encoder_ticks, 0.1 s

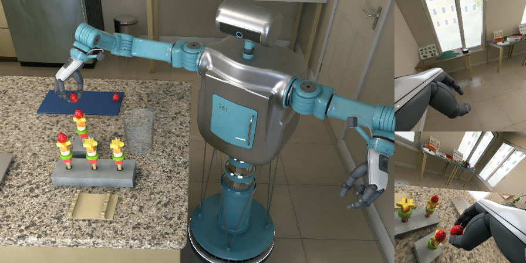R joints 92 72 -54 97 72 -88 42, 525 -440 240, 5 13 -99, 94 -33 0, 22, tips 15 25 124, 21 62 125, 4 62 125. L joints 84 94 -43 104 84 -78 63, 456 509 290, 34 -37 -87, -73 -68 0, 14, tips 15 -27 124, 15 -67 125, 7 -44 74. Torso joints 297. Base. Camera 1206 553 991, -65 -44 -62, -58 81 4
3100,2871,1429,3155,2872,1048,2528,22,15,25,124,21,62,125,4,62,125,3002,3122,1554,3230,3003,1161,2762,14,15,-27,124,15,-67,125,7,-44,74,297,0,0,2048

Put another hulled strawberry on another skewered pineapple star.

3120,2772,1426,3132,2843,1020,2548,7,15,30,123,21,59,125,4,60,124,3002,3122,1554,3229,3004,1161,2762,14,15,-27,124,16,-66,125,6,-44,74,297,0,0,2048
